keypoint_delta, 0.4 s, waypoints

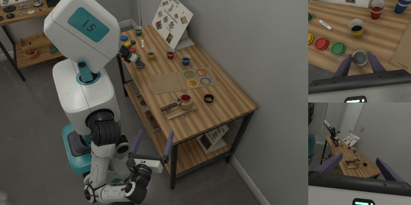R -27 824 516, 27 7 96, 93 -29 -24, 128. L -147 1068 1260, 38 82 44, 76 0 -65, 60. Base. Camera 1104, -3 77 64, 100 4 0

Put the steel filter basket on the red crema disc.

R500500500500500500500500500 L502483497493500507508500494 B500500500
